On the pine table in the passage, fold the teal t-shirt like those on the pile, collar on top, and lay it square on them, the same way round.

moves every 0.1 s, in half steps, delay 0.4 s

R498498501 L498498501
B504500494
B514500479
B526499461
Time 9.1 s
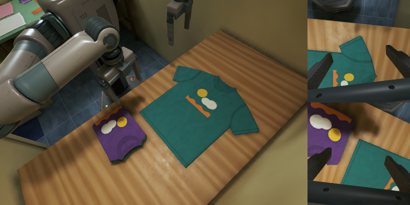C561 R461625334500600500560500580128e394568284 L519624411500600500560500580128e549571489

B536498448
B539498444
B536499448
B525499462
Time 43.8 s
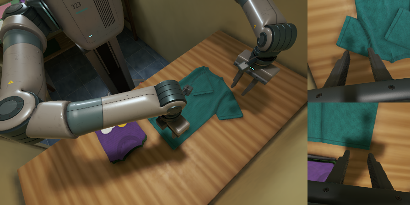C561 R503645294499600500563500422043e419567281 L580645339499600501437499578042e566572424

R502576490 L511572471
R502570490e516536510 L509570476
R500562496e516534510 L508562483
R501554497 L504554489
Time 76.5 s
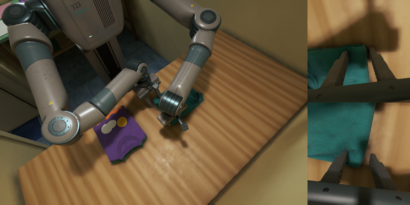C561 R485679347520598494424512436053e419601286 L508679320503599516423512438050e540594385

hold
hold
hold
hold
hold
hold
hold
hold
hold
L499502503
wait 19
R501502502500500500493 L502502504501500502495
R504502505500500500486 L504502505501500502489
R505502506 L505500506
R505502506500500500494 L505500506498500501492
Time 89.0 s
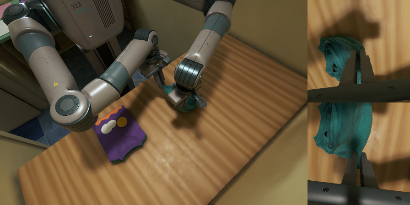C561 R496652356515598490423505437008e437585293 L518652329498599512422506437008e553580398

R498412496497498503500 L499412498497496503500
R495414494497494503500 L499414498497494503500
R494412492497492503500 L501414497499492503500
R492418488497490503500 L505418496499490503500
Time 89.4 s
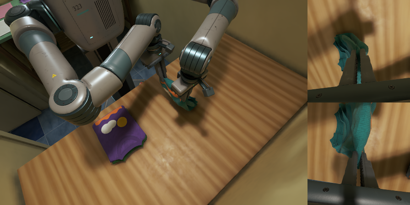C561 R498640358514598488423503436008e441577295 L520640330496599510422503437008e556573401

R490426483499490503500 L501424493499488503500
R483434473499486503500 L497432488499484503500
R474440461500480500500 L489438481498480501500
R459444448500474500500 L480444472500474500500
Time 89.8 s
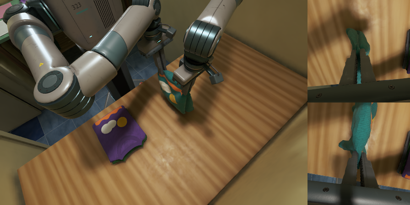C561 R498625356512598487425501434008e442565296 L521625330494599508425501434008e557565403

R449450435500470500500 L473450464501470497500
R443456427500468500500 L468458458501468497500
R441464423500466500500 L466464458499466498500
R443474427500466500500 L466474463500466500500
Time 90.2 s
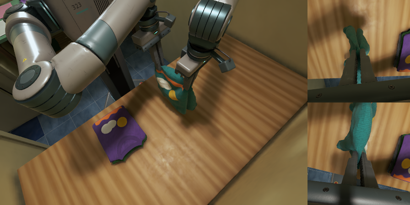C561 R495614351512598488431500427008e438558293 L521614328492599507432499427008e556558402

R449482431498466501500 L465482467498466501500
R452488434498466501500 L467488471498466501500
R456490432496466502500 L468490473498466501500
R456490432496466502500 L471490474496464502500
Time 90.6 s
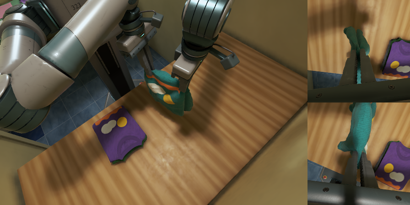C561 R486607339515598491447500415008e423556284 L516607320491599506447500416007e551553396

R458492431496466502500 L469492475496464500500
R459494433496466502500 L469492475496464500500
R461494432496466502500 L469492475496466500500
R461494434496466502500 L469494475496466502500
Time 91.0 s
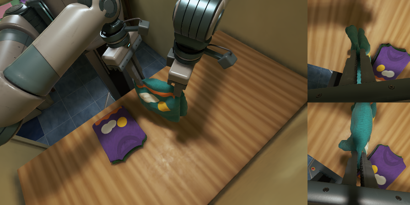C561 R478605327516598493465499406008e408558278 L511605315490599503465500406007e547551392

R463494433498466501500 L467496475496466502500
R464494435497466499500e425512490 L468496477496466502500
R464496435496468500500 L467496475496466500500
R465496437496468500500 L467496475496468500500
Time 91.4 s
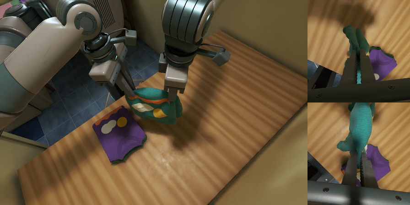C561 R471604315517598495484497401008e394560274 L505604310490599499485497401007e544550389

R466498441496470500500 L467496475497468499500
R469496442496470500500 L467498475497470499500
R470498443495472498500 L465498476497470499500
R471498445495472498500 L466498478497472499500
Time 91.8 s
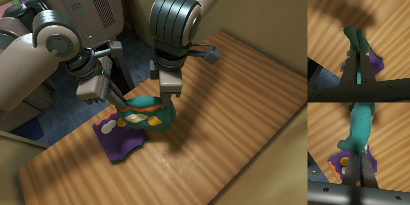C561 R465603303517598497504496400008e381562272 L500603305490599495505496400007e542549386

R472498447495474498500 L466498478497474497500
R472498449496474500500 L464498479497474497500
R475498450496476500500 L464500479495474498500
R476500452496476500500 L465500481495476498500
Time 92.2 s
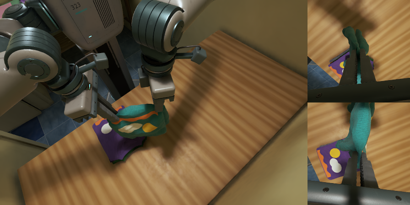C561 R460603293519598498522494403008e372565272 L494603301491599492523494403007e537547382

R478500455495478498500 L467500480495478498500
R478500457495478498500 L468500482496478500500
R479500459495480498500 L468500482496478500500
R480498461497482497500 L468500484496480500500
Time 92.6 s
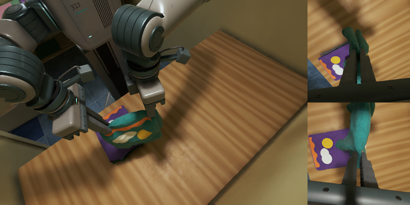C561 R455603283519598499536492407008e364566272 L488603296494599489538492408007e533546378

R482498464497482499500 L471500485495482498500
R482500466497484499500 L472500486495484498500
R486500469496484500500 L472500486495484498500
R487500471495486498500 L475500487497484499500
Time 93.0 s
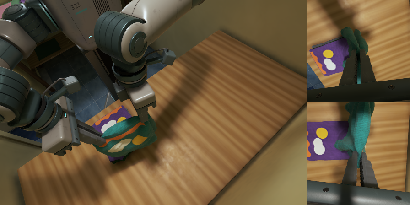C561 R451604275521598499548489413008e359568273 L482604292496599486549490414007e528545375

R488500474495488498500 L477498488497486499500
R491500484497492499500
R495498494 L493498499497496499500
hold
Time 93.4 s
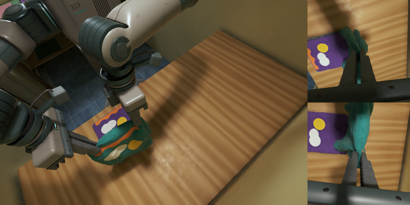C561 R448604269522598500556487418008e355569273 L477604289499599484557487419007e524544372

hold
hold
hold
hold
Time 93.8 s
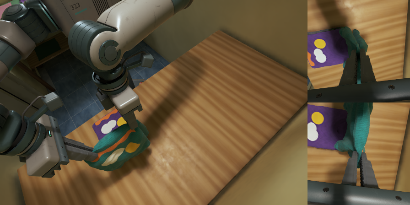C561 R447605266522597500560486421008e353569273 L475604288500598483561486422007e521543371

hold
R502496505 L502498505e500512496
R503496507 L503498507
hold
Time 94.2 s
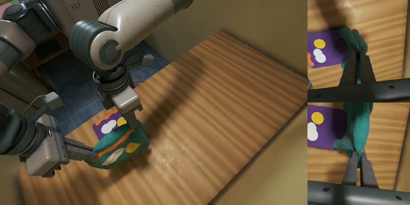C561 R447604266522598499560486421008e353569273 L475604288500598482561486422007e521543371

hold
hold
hold
hold
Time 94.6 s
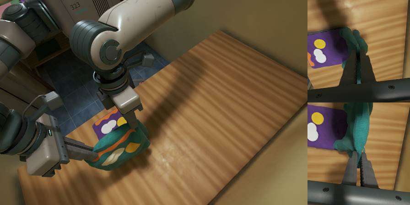C561 R447604266522597499559486421008e354569273 L475604288500598482561486422007e522544371

hold
R501498502
R503498501 L503498501 B499500500
R505498498 L505498498 B497500500
R508496494 L508498494 B494500500
R511496491 L511496491 B492500500
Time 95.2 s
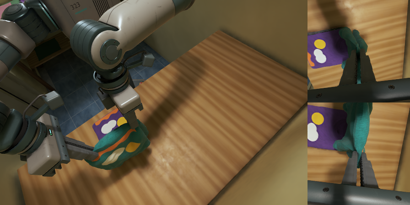C561 R447604266522598499559486421008e354569273 L475604288500598482561486422007e522544371

R514496487 L514496487 B490500500
R519496483 L519496483 B488500500
R521498479 L521498479 B486500500
R524496476 L522498477 B485500500
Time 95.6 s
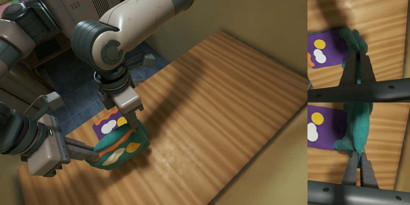C561 R447604266522598500560486421008e354569274 L475605288500598483561486422007e521544371

R524498476 L523498474 B484500500
R525498473 L525498473 B484500499
R525498473 L527498472 B484500499
R527496472 L525498473 B484500500
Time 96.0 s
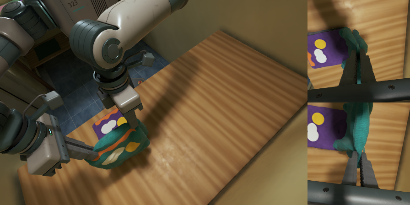C561 R447604267522598500560486421008e354569277 L475604288500598483561486422007e517545374

R525498473 L526498475 B484500500
R524496476 L523496479 B485500500
R521496479 L521496479 B487500500
R520496480 L518498481 B489500500
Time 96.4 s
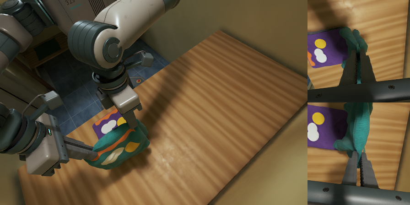C561 R447604267522598500559486421008e354569282 L475604288500598483561486422007e510546377

R517498484 L517498484 B491500500
R514498487 L514498487 B493500500
R508498494 L510496493 B495500500
R505496498 L505498498
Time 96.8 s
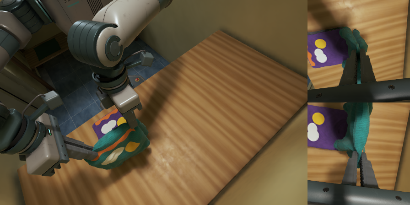C561 R447604267522598500559486421008e355568286 L475604288500598483561486422007e503547380

hold
hold
hold
hold
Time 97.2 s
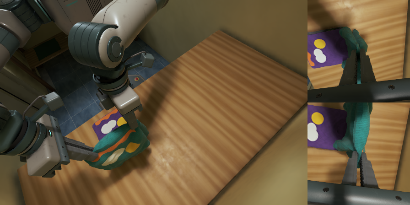C561 R447604266522598500559486421008e356568288 L475604288500598483561486422007e499547381

hold
hold
L500498504
hold
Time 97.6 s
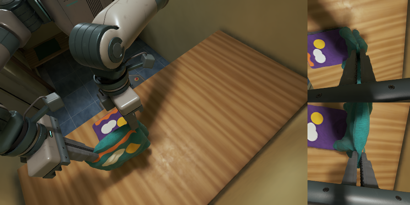C561 R448604266522598499559486421008e356568288 L475605287500598483561486422007e499547381

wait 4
R505500498497500499500 L505500498497500499500
R510502489497500497500 L511500491497500497500
R515504484496500495500 L515504484496500495500
R518506481494500496500 L516506482494500496500
R518508481494500496500 L518508481494498496500
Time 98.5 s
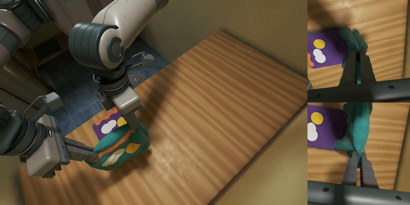C561 R447604266522597499559486421008e356568288 L475605287500598482561486422007e499547381

R518510481494502496500 L518510481494498496500
R518512481493502494500 L519512483493500494500
R516514482493502494500 L517514484493500494500
R512516483493500494500 L515516484491500495500
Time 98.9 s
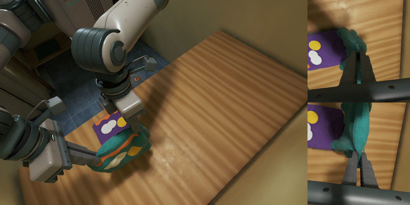C561 R450605262524597497559483421008e357569288 L478606284502598480561483423007e498548380

R513518485493500494500 L514520487491500495500
R512524488491500495500 L513526490493500494500
R511530491491500495500 L511532491493500494500
R509538491491502495500 L509536491493498494500
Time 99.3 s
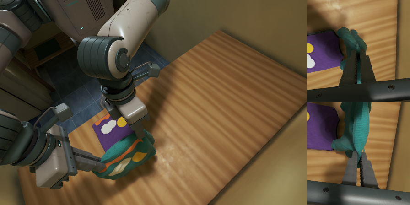C561 R453608259527596493558478421008e358570288 L481608281505597477561478423007e497550379

R507542492493502494500 L508540494491498495500
R505542496495500494500 L505542498
R501540502496500495500 L503542501494500496500
R494536511 L494538511
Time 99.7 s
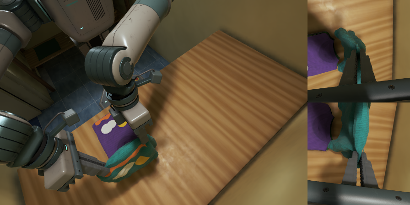C561 R455613256530595489557473422008e357573288 L483613278508596473560473424007e498552379

R486536522497500497500 L484536523497500497500
R477532532 L478532534
R472528539497500499500 L472528541497500499500
R469520543497500499500 L469522543
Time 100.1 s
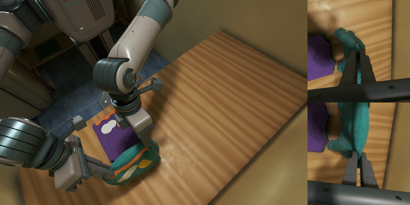C561 R456620255532594486556469423008e355577288 L484621277511595469560469426007e500556380

R468516545 L470516544497500499500
R468512545 L468512545
R468510545499500498500 L466510546
R466510546 L467510548499500498500
